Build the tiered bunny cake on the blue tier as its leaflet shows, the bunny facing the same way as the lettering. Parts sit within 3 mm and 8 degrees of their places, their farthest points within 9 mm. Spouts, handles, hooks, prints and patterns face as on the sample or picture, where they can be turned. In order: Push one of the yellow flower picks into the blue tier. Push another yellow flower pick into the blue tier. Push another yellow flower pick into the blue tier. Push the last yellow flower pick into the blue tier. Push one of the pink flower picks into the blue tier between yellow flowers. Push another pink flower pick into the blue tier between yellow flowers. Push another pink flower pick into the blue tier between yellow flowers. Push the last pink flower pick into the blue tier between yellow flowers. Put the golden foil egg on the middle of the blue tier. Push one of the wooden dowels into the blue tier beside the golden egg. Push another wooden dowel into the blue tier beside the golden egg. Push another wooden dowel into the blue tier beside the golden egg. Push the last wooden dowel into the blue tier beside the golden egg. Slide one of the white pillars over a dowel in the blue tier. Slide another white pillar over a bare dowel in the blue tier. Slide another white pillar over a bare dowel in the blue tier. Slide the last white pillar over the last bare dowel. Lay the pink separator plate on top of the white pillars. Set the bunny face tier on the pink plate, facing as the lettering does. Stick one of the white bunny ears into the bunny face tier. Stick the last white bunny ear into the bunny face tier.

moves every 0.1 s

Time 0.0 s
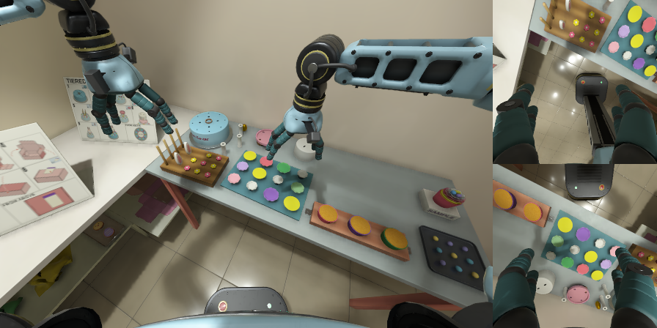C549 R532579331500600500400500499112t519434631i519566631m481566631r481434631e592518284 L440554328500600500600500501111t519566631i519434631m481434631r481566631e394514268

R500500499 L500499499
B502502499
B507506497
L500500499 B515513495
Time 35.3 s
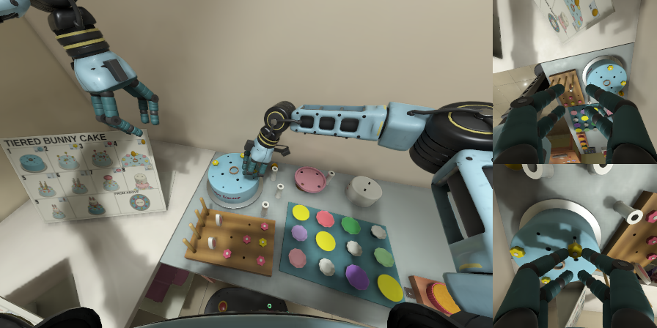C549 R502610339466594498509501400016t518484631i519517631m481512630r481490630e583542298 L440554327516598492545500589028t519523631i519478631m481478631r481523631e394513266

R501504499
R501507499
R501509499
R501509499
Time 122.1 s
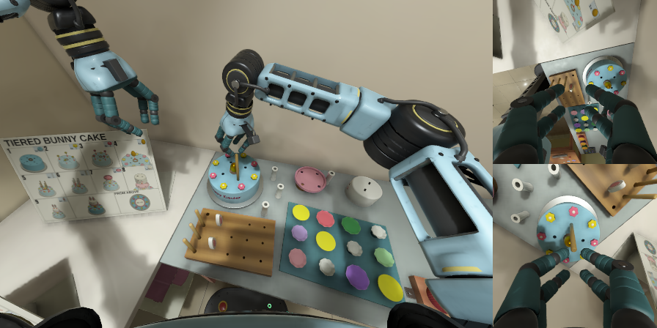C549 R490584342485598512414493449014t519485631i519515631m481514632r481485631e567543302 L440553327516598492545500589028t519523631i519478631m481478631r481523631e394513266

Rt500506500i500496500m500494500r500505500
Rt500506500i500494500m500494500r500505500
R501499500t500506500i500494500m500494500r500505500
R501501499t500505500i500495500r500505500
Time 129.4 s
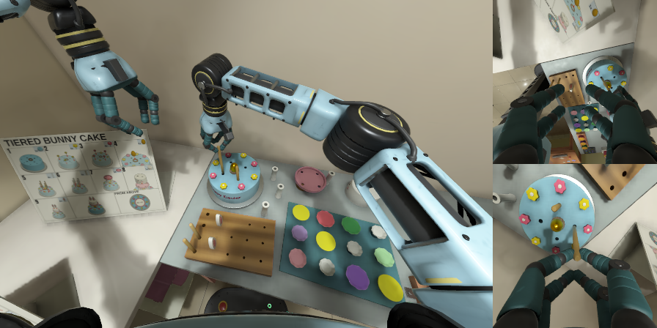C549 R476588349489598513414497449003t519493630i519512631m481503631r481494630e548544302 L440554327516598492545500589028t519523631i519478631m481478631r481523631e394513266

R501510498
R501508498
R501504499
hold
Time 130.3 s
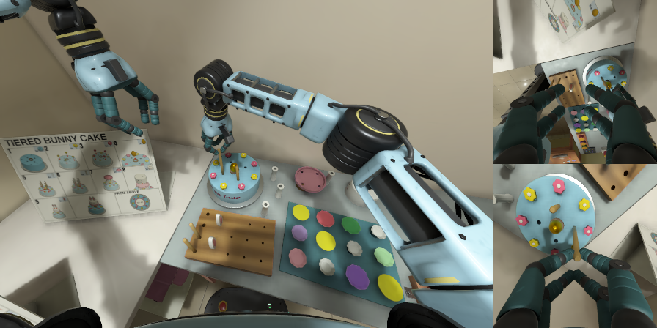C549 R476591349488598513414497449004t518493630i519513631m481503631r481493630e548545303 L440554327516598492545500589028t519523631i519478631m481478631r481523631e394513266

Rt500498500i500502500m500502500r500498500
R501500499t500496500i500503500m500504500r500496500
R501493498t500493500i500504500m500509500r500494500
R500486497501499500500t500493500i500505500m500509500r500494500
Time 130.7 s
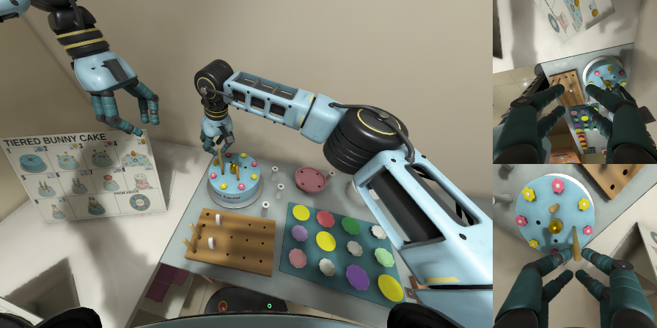C549 R476590349488598513413496450014t518488631i519518631m481510631r481488631e548545302 L440554327516598492545500589028t519523631i519478631m481478631r481523631e394513266

R499481497i500502500
R499480497i500497500
R500485497
hold
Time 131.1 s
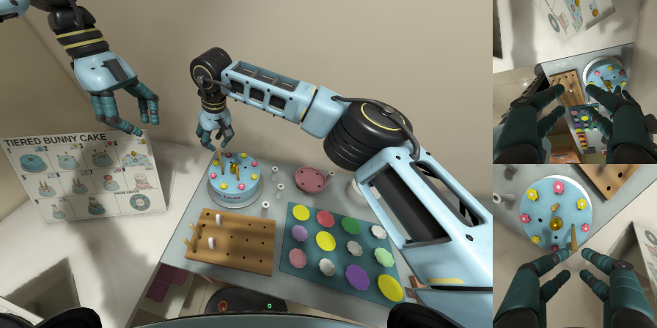C549 R475585348488598513414496449016t518484630i519516631m481515631r481485631e547543302 L440553327516598492545500589028t519523631i519478631m481478631r481523631e394513266

R501497499t500500501
hold
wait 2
R501500499t500506500i500494500m500495500r500504501
hold
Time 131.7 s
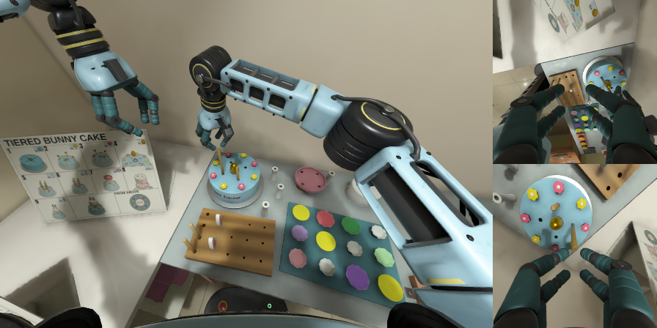C549 R475585348488598513414496449013t518485632i519515631m481514631r481486631e547542302 L440554327516598492545500589028t519523631i519478631m481478631r481523631e394513266

R501500499t500506500i500494500m500495500r500504501
R501500499t500506500i500494500m500495500r500506500
Rt500506500i500494500m500495500r500506500
R501501499m500495500r500506500
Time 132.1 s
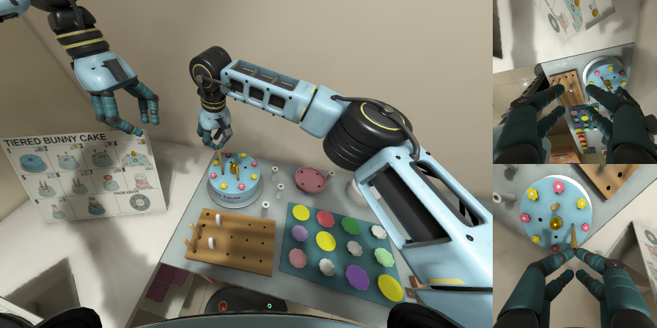C549 R475585348488598513414496449000t518493632i519507632m481508631r481492632e547542302 L440554327516598492545500589028t519523631i519478631m481478631r481523631e394513266

R501508499t500505498i500494498m500494498r500506498
R501516499t500507497i500490496m500491497r500509496
R502522499t500505498i500493497m500495498r500505497
R502527499t500507497i500489495m500491496r500510496
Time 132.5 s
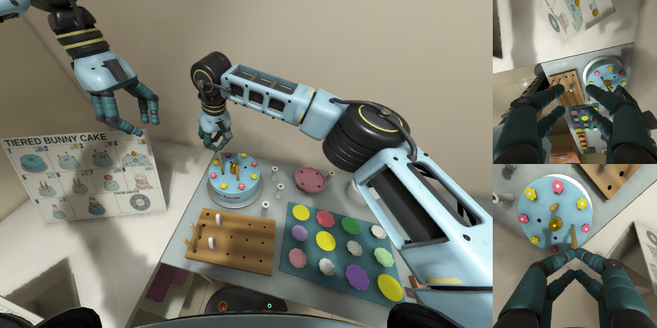C549 R475588349488598513414496449000t518495631i519507632m481506631r481494631e547544303 L440553327516598492545500589028t519523631i519478631m481478631r481523631e394513267

R502531499i500487494m500489495r500511495
R501532500i500489495m500491496r500510496
R501531500t500507497i500487494m500490495r500510495
R501529499500500500500t500508496i500486493m500488494r500512494
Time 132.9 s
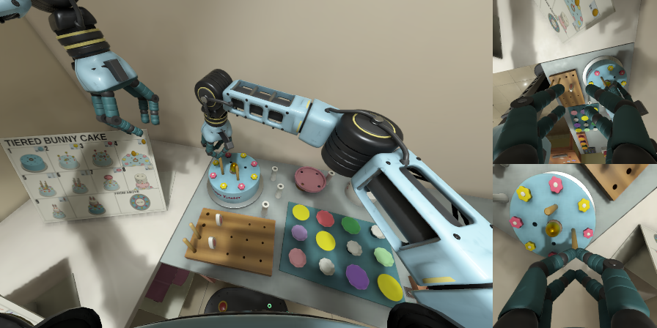C549 R475596349488598513414496449000t518495631i519507632m481506631r481494631e548548303 L440554327516598492545500589028t519523631i519478631m481478631r481523631e394513267

R501521499t500509496i500485493m500487494r500513494
Ri500484492m500486493r500514493
Rt500510495i500482491m500485492r500515492
Rt501511495i500481491m500484492r500517491
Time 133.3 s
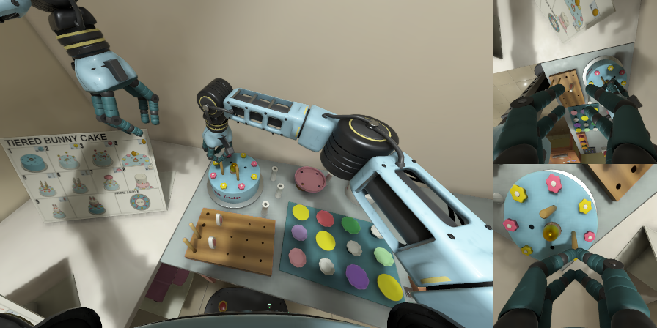C549 R475600349488598513414496449000t518496630i519507631m481506631r481495631e548550303 L440554327516598492545500589028t519523631i519478631m481478631r481523631e394513267

Rt501512495i500480490m500483491
Rt501513494i500479489m500481490r500519490
R501502499t500510495i500482490m500485491r500516491
R501494498t500498499i500496497m500498497r500502497
R498486490t500484501i500512500m500514500r500486500
R495481477501500500500t500482500i500518500m500519500r500480500
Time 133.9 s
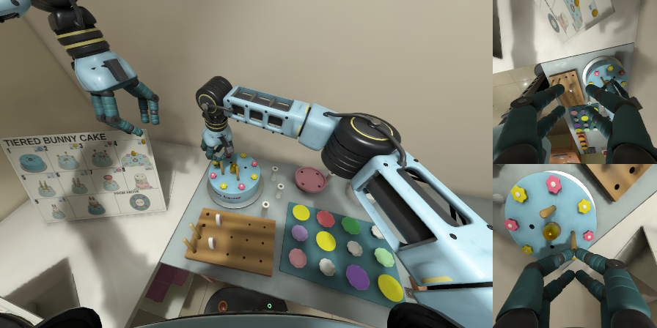C549 R475599348488598513414496449000t518491631i519508630m481508630r481492630e548549303 L440554327516598492545500589028t519523631i519478631m481478631r481523631e394513266

R490480459t500484501m500517501
R486485445501500499500i500511500
R483491436r500496500
R482497432
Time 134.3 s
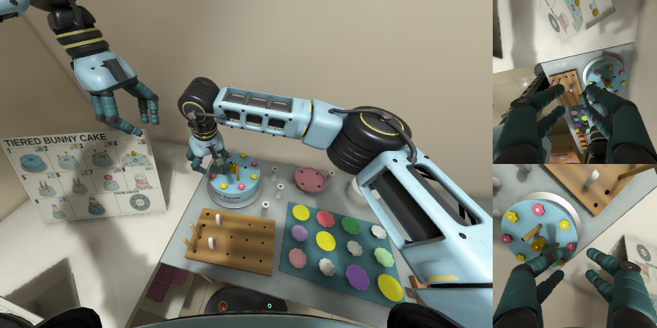C549 R470594331489598515414498449033t518475631i519525631m481524631r481475631e550546303 L440553327516598492545500589028t519523631i519478631m481478631r481523631e394513266

R481501431500500499500
R481504431
R482508431500499499500
R483513433500499499500
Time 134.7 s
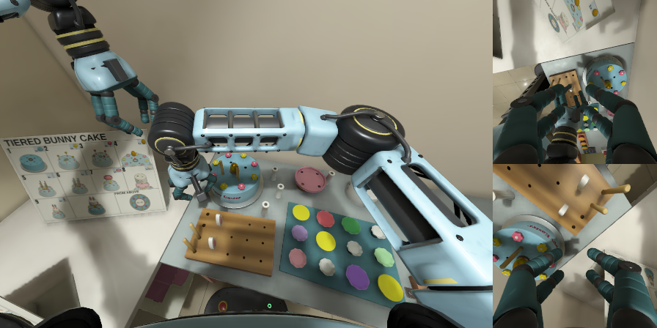C549 R464595309490598515414499449034t518475631i519525631m481525631r481475631e547545302 L440553327516598492545500589028t519523631i519478631m481478631r481523631e394513266

R485517442
R489519456500500499500
R493517472
R497511485
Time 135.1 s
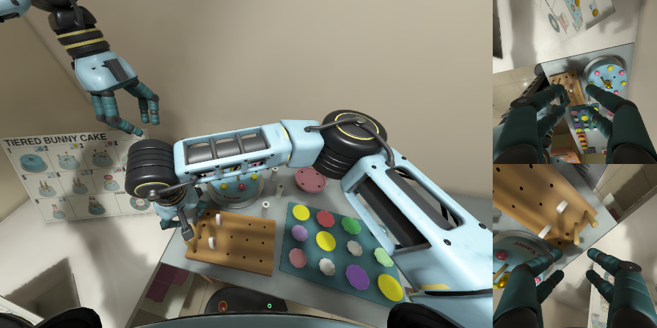C549 R460601296491598516414501449034t518475631i519525631m481525631r481475631e541547301 L440554327516598492545500589028t519523631i519478631m481478631r481523631e394513266

hold
R501501497
hold
hold
R501506499t500506500i500495500m500495500r500505500
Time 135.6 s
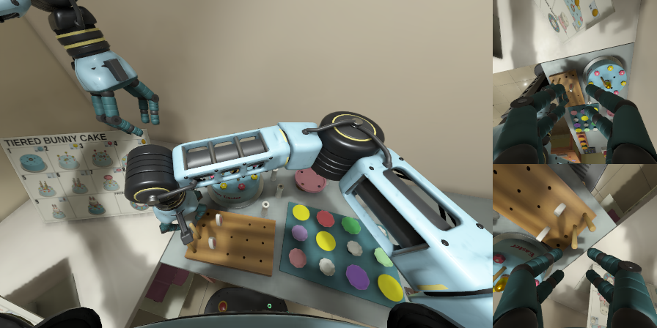C549 R460602295491598515414500449034t518475631i519525631m481525631r481475631e540547301 L440554327516598492545500589028t519523631i519478631m481478631r481523631e394513266

R501513500
R501518500t500506500i500495500m500495500
R501518500t500506500i500495500m500495500r500505500
R501515499t500506500i500495500m500495500r500505500
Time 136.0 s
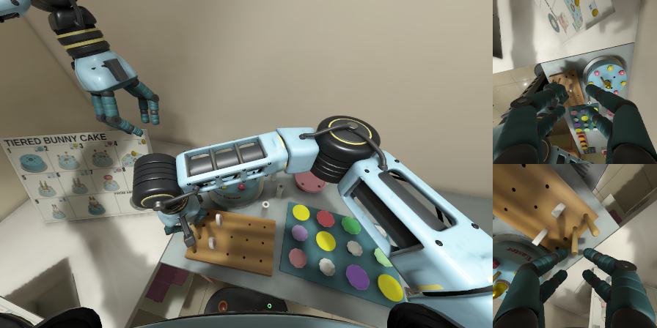C549 R460607295491598515414500449019t518484632i519519631m481519631r481481631e540549301 L440554327516598492545500589028t519523631i519478631m481478631r481523631e394513266

R501511499t500506499i500495500m500495500
R501507499t500506499i500495500m500495500r500505500
Rt500506500i500495500m500495500r500505500
Ri500495500m500495500r500505500
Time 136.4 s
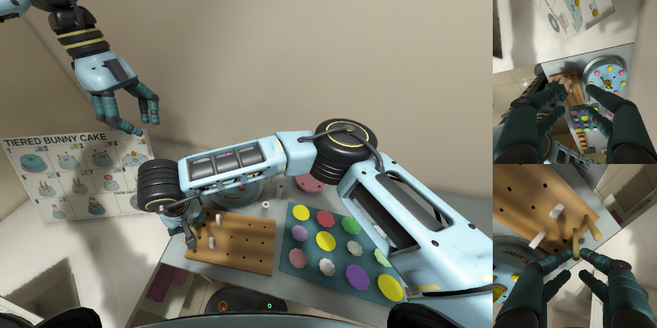C549 R460610295491598515414500449008t518490631i519514631m481513631r481487631e540551301 L440554327516598492545500589028t519523631i519478631m481478631r481523631e394513266

Rt500499500i500499500m500495500r500505500
Rm500495500r500505500
R501497499i500500499m500495500r500505500
R501487499m500495500r500505500
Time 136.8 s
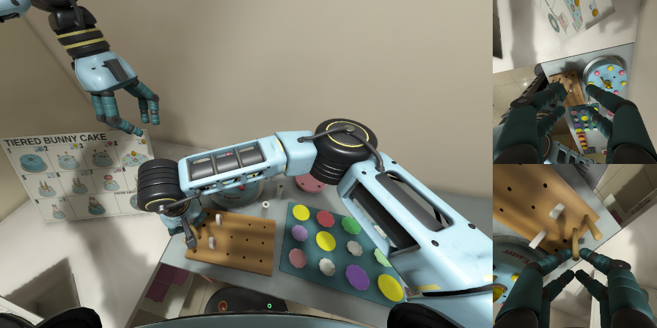C549 R460609295491598515414500449009t518489631i519514631m481507631r481492631e540551301 L440554327516598492545500589028t519523631i519478631m481478631r481523631e394513266

R501474499t500501499i500497499m500499499r500501499
R501463499t500511495i500483493m500485492r500515492
R502457501t500520490i500469483m500472482r500528482
R507455509t500525485i500463474m500465473r500535473
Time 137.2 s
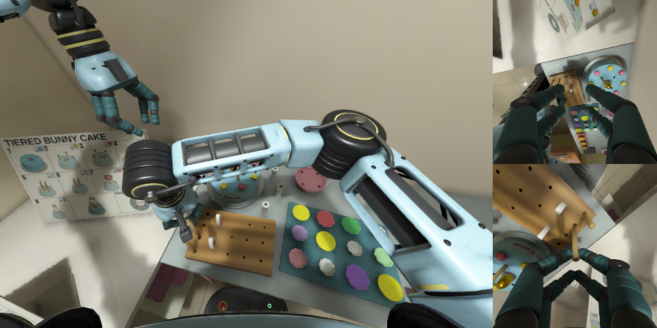C549 R460598296491598515414500449004t518491630i519511630m481505630r481495630e540547301 L440554327516598492545500589028t519523631i519478631m481478631r481523631e394513266

R514454520i500464475
R521453532m500467474r500533474
R526452540
R529453546
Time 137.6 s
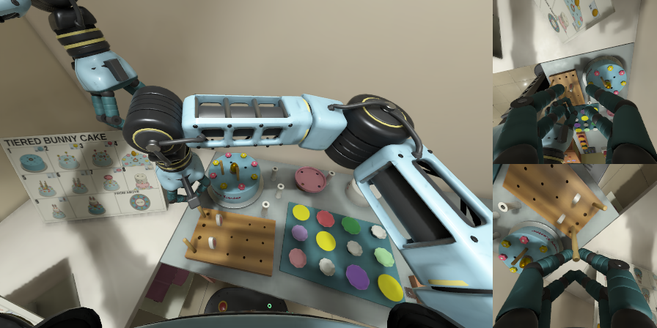C549 R466583306491598515414500449003t518492629i519511630m481505630r481495630e546541302 L440554327516598492545500589028t519523631i519478631m481478631r481523631e394513266

R531454549
R533458552
R534461553
R535466556
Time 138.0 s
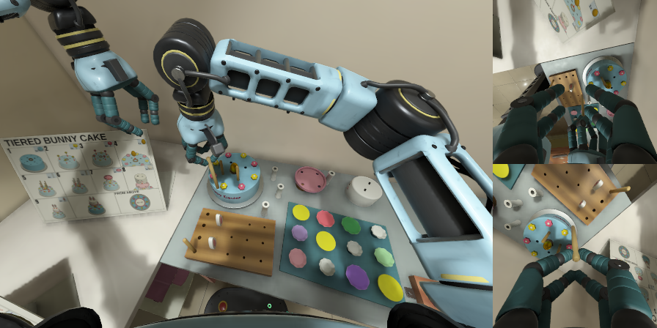C549 R476570323491599515414500449003t518492629i519511630m481505630r481495630e553536302 L440554327516598492545500589028t519523631i519478631m481478631r481523631e394513266

R537471557
R538480559
R538490560
R536508557
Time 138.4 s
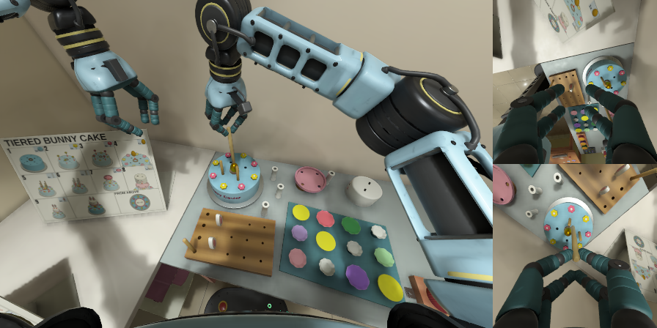C549 R488564342491599514414499449003t518492629i519511630m481505630r481495630e558534301 L440554327516598492545500589028t519523631i519478631m481478631r481523631e394513266

R533526552
R526545540
R519556528
R511555516
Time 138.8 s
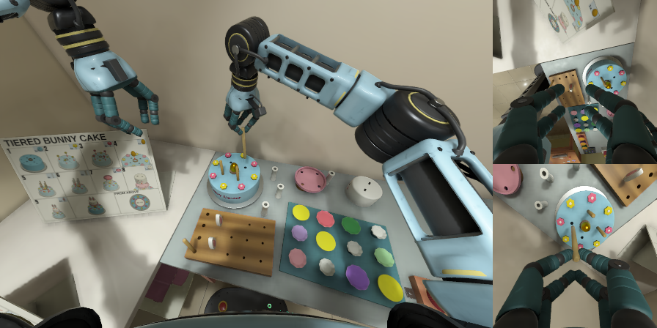C549 R495575354491599514414499449003t518492629i519511630m481505630r481495630e560539302 L440554327516598492545500589028t519523631i519478631m481478631r481523631e394513266

R506545507
R503528501t501523487i500464474
R502514499
hold
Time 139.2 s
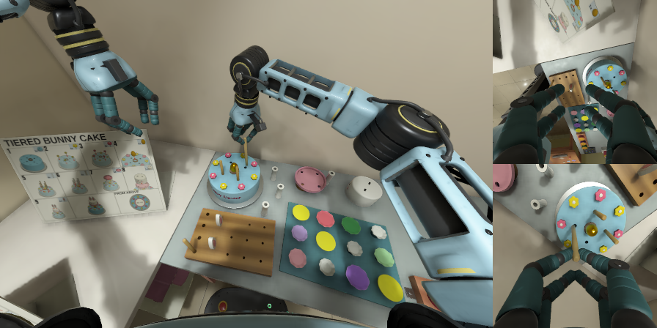C549 R496586356491598515414500449003t519492629i519511630m481505630r481495630e563544303 L440553327516598492545500589028t519523631i519478631m481478631r481523631e394513266

hold
hold
hold
R502501499499500503500
R503502499499500505500
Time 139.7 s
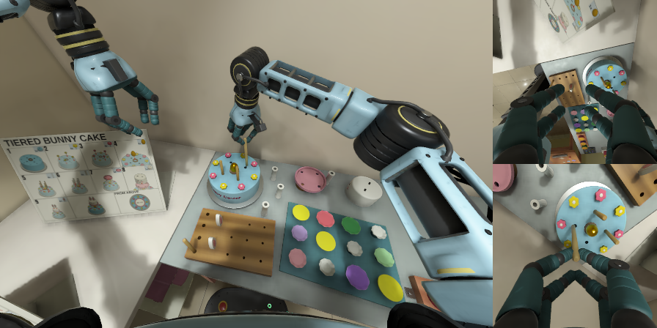C549 R496587356491598515414500449003t519492629i519511630m481505630r481495630e563545303 L440554327516598492545500589028t519523631i519478631m481478631r481523631e394513266

R503502499499500505500
hold
R502504499
R501507499500500501500
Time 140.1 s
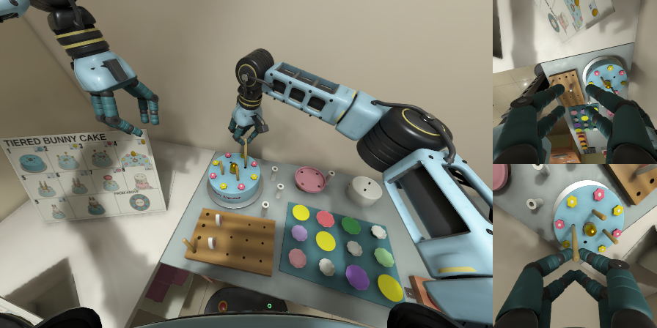C549 R497587356487598514414496449003t519492629i519511630m481505630r481495630e565546303 L440553327516598492545500589028t519523631i519478631m481478631r481523631e394513266

R501510499
R501511499
hold
hold
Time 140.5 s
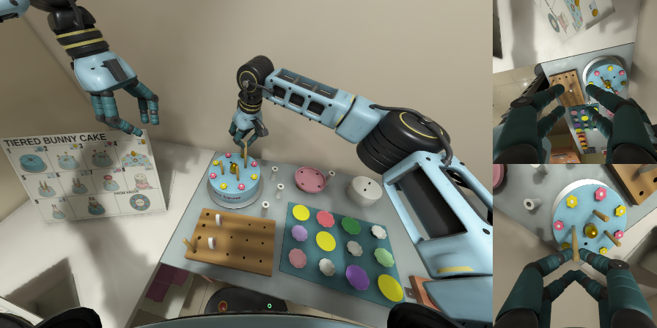C549 R497591356486598514414495449003t519492629i519511630m481505630r481495630e566548303 L440553327516598492545500589028t519523631i519478631m481478631r481523631e394513266

hold
hold
hold
R500502499500501500500t500512494i500479489m500481489r500518489
Rt500500501i500500501m500501500r500501500
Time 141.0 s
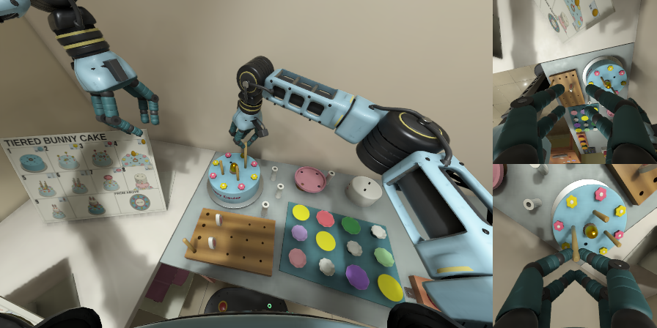C549 R497591356486598514414495449004t519491630i519511630m481505630r481495630e566548303 L440554327516598492545500589028t519523631i519478631m481478631r481523631e394513266

Rt500498500i500502500m500502500r500498500
R501500499t500496500i500504500m500504500r500496500
R501493499
R501485498
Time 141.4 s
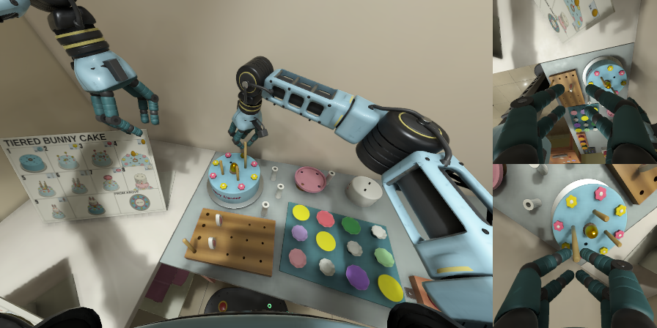C549 R497590356486598514414495450012t519488630i519515631m481509630r481491630e565548303 L440554327516598492545500589028t519523631i519478631m481478631r481523631e394513266

R500480497500499500500i500500499m500505500r500495500
R500479497t500499501i500499500m500505501r500495501
R500485498t500498501i500500501m500505501r500495501
R501492499i500500501
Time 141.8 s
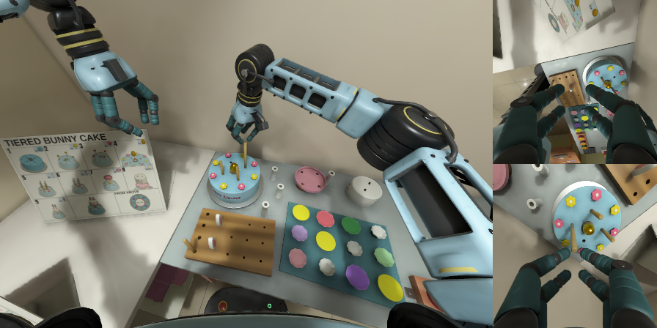C549 R496585356486598514414495449013t519486631i519515631m481514631r481486631e565545303 L440553327516598492545500589028t519523631i519478631m481478631r481523631e394513266

Rm500502500
Rt500499500
Rm500501500r500499500
hold
Rt500504500i500495500m500496500r500505500
R501501499r500505500
R500501499t500504500i500494500m500495500
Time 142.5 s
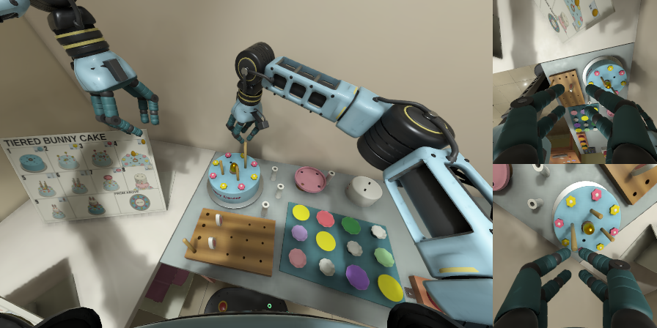C549 R497584356486598514414495449008t519488631i519512631m481513631r481488631e564545303 L440553327516598492545500589028t519523631i519478631m481478631r481523631e394513266

Rt500504500i500494500m500495500r500505500
Rt500504500i500494500m500495500r500505500
Rt500504500i500495500m500495500r500505500
R501504499t500504500m500495500r500504500
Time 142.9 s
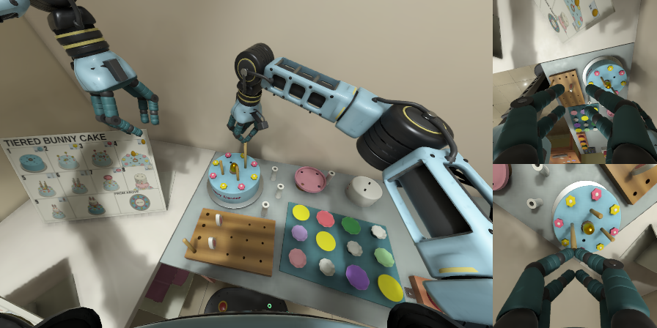C549 R496585356486598514414495449000t519492631i519507631m481508631r481492631e564545303 L440554327516598492545500589028t519523631i519478631m481478631r481523631e394513266

R501511499t500503499i500494498m500496498r500505498
R502519499t500505498i500490496m500492497r500508497
R502525499501500500500t500506498i500489495m500491496r500510496
R502530500
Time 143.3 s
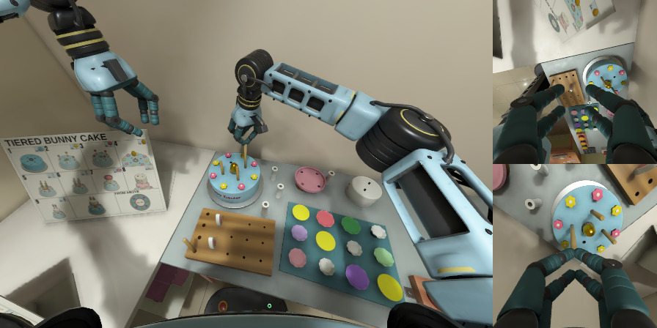C549 R496588356486598514414495449000t519493631i519506632m481506631r481494631e565547304 L440553327516598492545500589028t519523631i519478631m481478631r481523631e394513267

R501532500
R501532500
R501531500
R502526499
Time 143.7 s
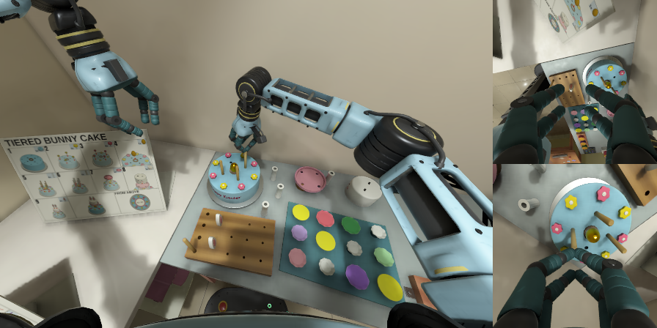C549 R496597356487598514414496449000t519494631i519506632m481506631r481494631e566551303 L440554327516598492545500589028t519523631i519478631m481478631r481523631e394513267

R501518499
hold
hold
hold
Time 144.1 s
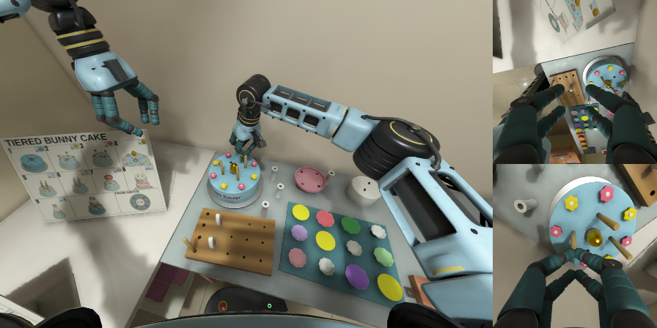C549 R497600357486598514414496449000t519494631i519506632m481506631r481494631e566552304 L440554327516598492545500589028t519523631i519478631m481478631r481523631e394513267

L501500500
R501504500t500505498r500508496
R500497499t500499499i500497498m500498498r500502498
R499489495500499501500t500489500i500510499m500510499r500490499
R492484484501495501500t500482501i500518500m500518500r500482500
R485481469501491502500i500518500m500517500r500482500
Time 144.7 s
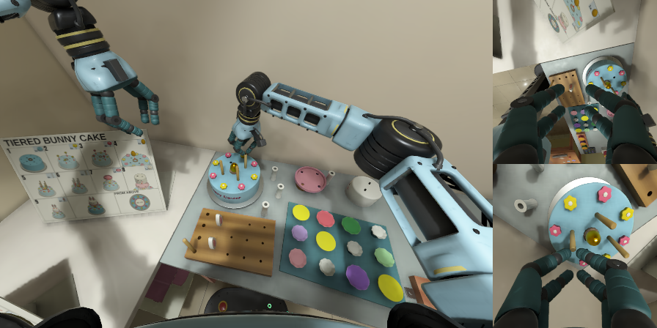C549 R496598355486598514415495448013t519484631i519513631m481514631r481487631e566551303 L440554327516598492545500589028t519523631i519478631m481478631r481523631e394513266

R477483452502486502500t500491500
R471488442502483502500m500505500
R467492436502480502500r500498500
R466496434502479502500
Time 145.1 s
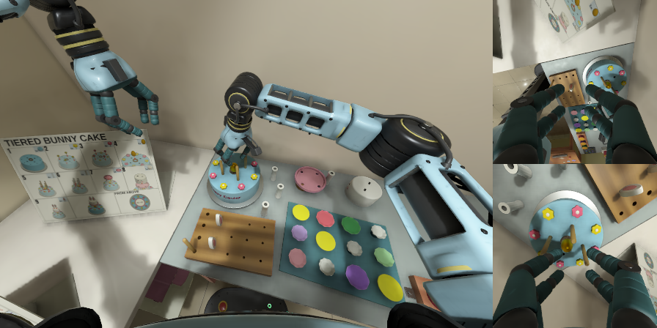C549 R487593339482597514425495435033t519475631i519525631m481524631r481475631e568550303 L440553327516598492545500589028t519523631i519478631m481478631r481523631e394513266

R465498433502479503500
R465500433502480503500
R465501432502480503500
R465503432503480503500
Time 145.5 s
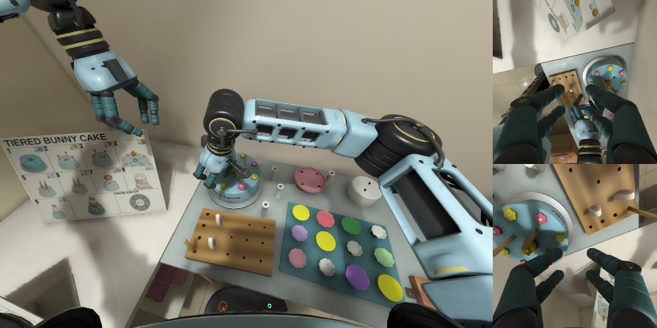C549 R476593318476596512441496419034t519475631i519525631m481524631r481475631e564550303 L440554327516598492545500589028t519523631i519478631m481478631r481523631e394513266

R466505433503479503500
R466507433503479503500
R467510434503480503500
R469513437504481503500
